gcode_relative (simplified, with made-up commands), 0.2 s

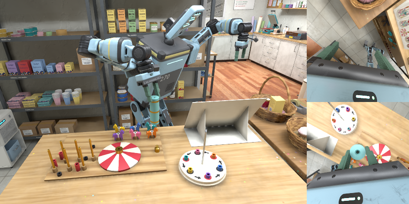R 389 -453 350, 33 0 -94, -1 -100 0, 43. L 422 418 379, 0 0 -100, 0 -100 0, 110. Base. Camera 966 -1044 727, -63 64 -44, 72 69 -2

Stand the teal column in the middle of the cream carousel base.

T1 G91 G1 X34.7 Y12.5 Z11.6 A0.1 B-0.1 C-8.8 S33.0
